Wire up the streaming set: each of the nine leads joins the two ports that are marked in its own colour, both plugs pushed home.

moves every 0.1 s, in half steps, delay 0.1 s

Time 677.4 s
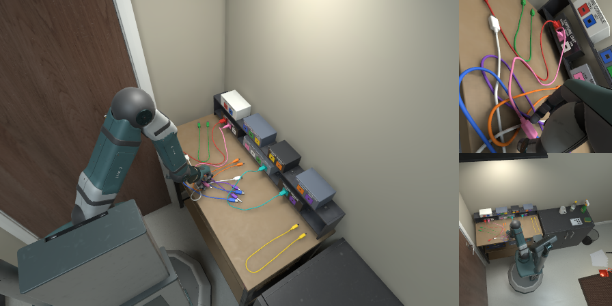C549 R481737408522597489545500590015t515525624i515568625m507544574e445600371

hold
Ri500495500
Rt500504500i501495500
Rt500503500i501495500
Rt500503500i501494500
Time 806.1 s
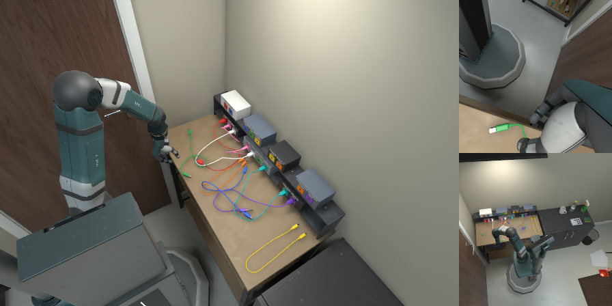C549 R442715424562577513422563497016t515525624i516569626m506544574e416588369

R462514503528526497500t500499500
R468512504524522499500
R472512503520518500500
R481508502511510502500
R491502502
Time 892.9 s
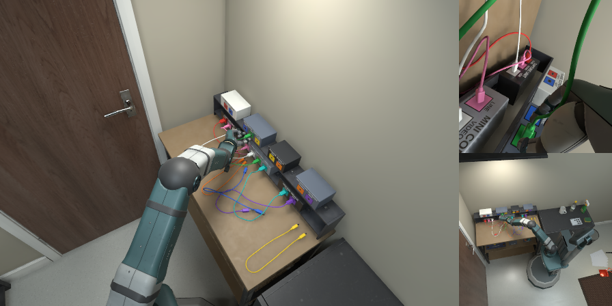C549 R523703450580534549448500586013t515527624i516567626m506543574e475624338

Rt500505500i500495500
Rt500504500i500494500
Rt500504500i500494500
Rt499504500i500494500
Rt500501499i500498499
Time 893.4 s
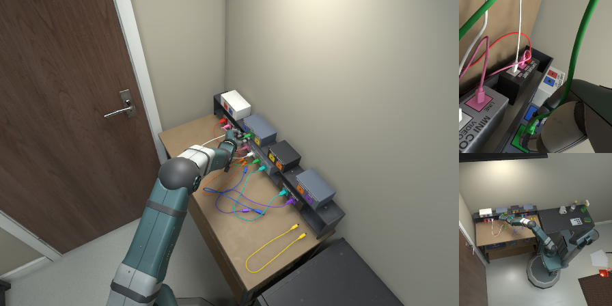C549 R523703450580534549448500586004t515532625i516560626m506543574e474624338

Rt501509497i502490496m500500499
Rt502518494i503482493m500500497
Rt502523491i504478490
Ri504479491m500500497
Ri504479491m500500497
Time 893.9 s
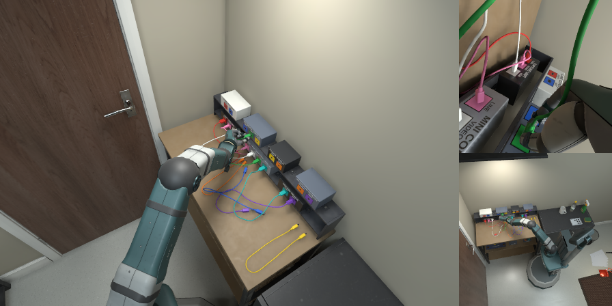C549 R524703451580534549448500586002t516534624i517558625m506544571e475624338

Rt502522492m500500497
Rm500500497
hold
Rt503525490i505476489m500500497
Rt503527489i505474488m500500497
R503498500i505474487m500500497
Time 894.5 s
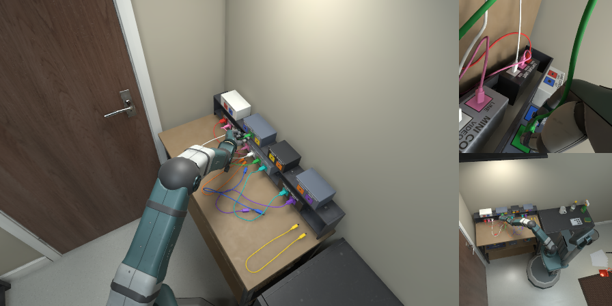C549 R523704450580534549448500586002t515534624i516558625m506544566e475624338

R504498502m500500497
R506500501m500501498
R506500501m500501498
R507500502
R508500504500502500500
hold
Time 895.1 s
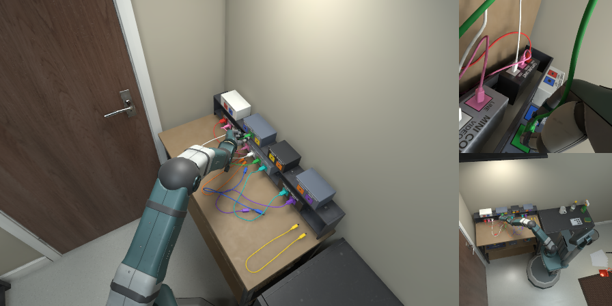C549 R524703451581534549448500586002t516534624i517557625m506545563e475625338

R508500504
R511500505
R512500506
hold
R512500506
R513500508
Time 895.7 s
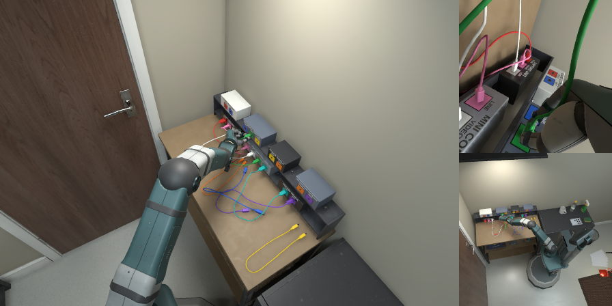C549 R524703451581534548449500586002t516534624i517557625m506545563e475625338

hold
R516500508
hold
hold
R507500502
R500500497501500502500t501520493i503481492
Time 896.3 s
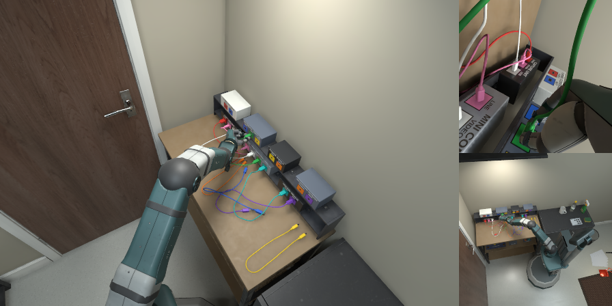C549 R524703451581534548449500586002t516534624i517557625m506545563e475625338

R499500498t501507498i501493498
Rt500499500i499501500
R502502499t500496500i498502499
R500502500t500495500i499503499
R495500496
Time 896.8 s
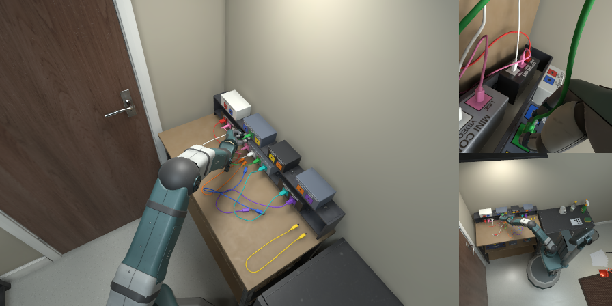C549 R524703450580534548449499586006t516531624i517560625m506545562e475624338

R490500493499498498500t500498500
R487500492i499502500m500500502
R488500494t499500500i499502501m500497504
R490500493i499502501m500500506
R491500492500500500500m500498506
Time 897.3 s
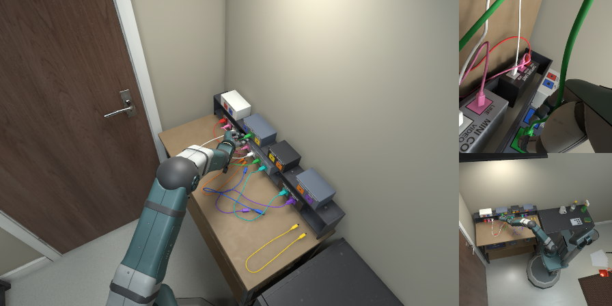C549 R521704449580534549447500585010t516529624i516564626m506543566e473623337

R494500495m500500507
R498500497500500500500m500500505
R500500500m500501504
Rt499505500i500494500
hold
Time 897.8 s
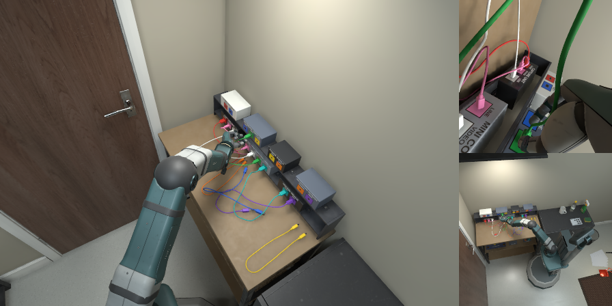C549 R520704448580534550447500585010t515529624i515564626m506543573e473622337

Rt500504500i501494500
Rt500504500i501493500
Rt500504500i501494500
Rt500504500i500493499
Rt500504500i500495499
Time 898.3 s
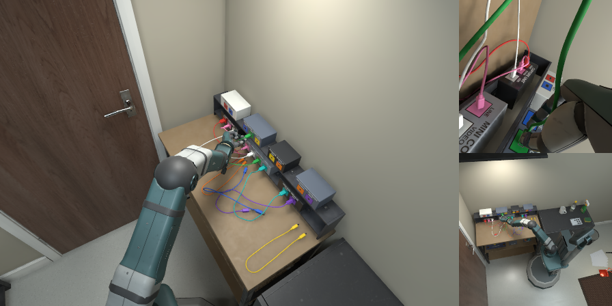C549 R520704448580534550447500585000t515536624i516554626m506544574e473622337

Rt500502500
Rt501508497i502490496m500500498
Rt502515495i503483494m500500497
Rt502517494i504482493m500500497
Ri503482493m500500497
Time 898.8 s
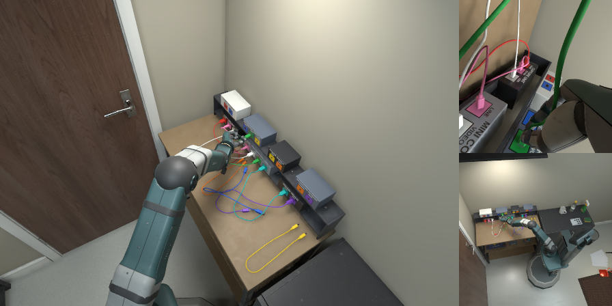C549 R520704448580534550447500585000t515536624i516552626m506544571e473622337

Rm500500497
Rm500500497
Rm500500497
Rt501521492i503479491m500500497
R501500502t502522492i504478490m500500497
R504500502t502522491m500500497
Rt502523491i504478490
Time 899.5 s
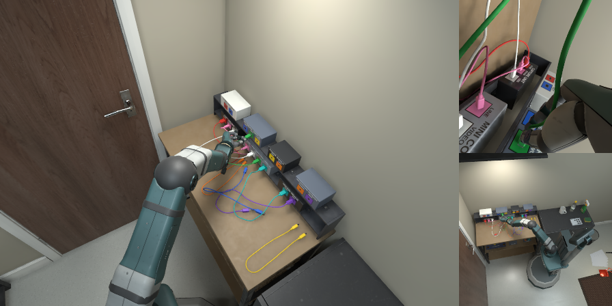C549 R520704448580534550447500585000t515536625i517551625m506544565e473622337

R505500504
R506500505m500501498
R506500505
R508500507
hold
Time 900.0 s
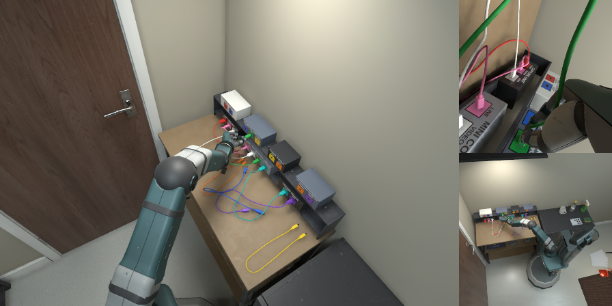C549 R520703448580534550447500585000t515536624i517551625m507545563e473622337

R510500507
hold
R512500509
hold
R514500509
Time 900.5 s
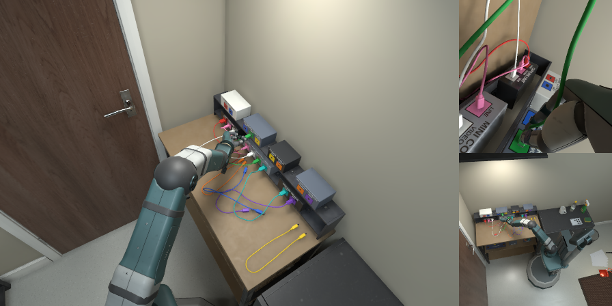C549 R520703448580534549447500585000t515536624i517551625m507545562e473622337

hold
R515500511
R515500511500502500500
R517500513
hold
R521500512
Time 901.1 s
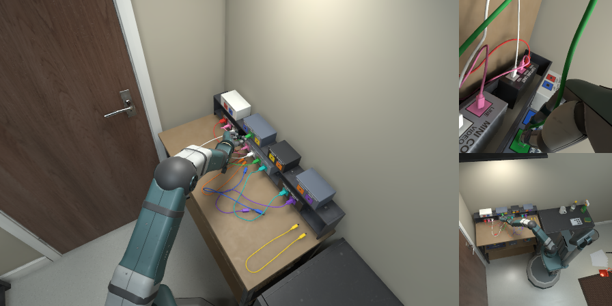C549 R520704448580535549448500585000t515536624i517551625m507545562e474623337

hold
R522500513
R523500515
R504504502500500500500
hold
hold
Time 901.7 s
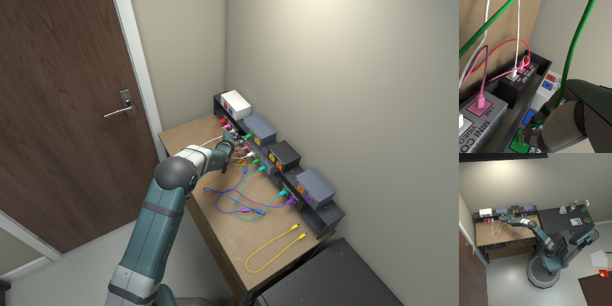C549 R520704448580535549448500585000t515536624i517551625m507545562e473622337

hold
R508502504
R508502504
hold
Rt503527489i505474487
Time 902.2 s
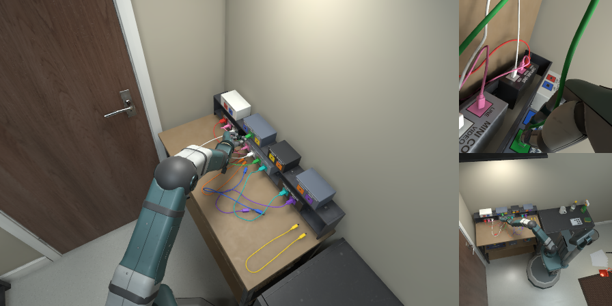C549 R520704448580535549447500585000t515536624i517551625m507545562e473622337

R509502506t503529487i506472485
Rt503530487i506471485
R510502507
hold
R512502509
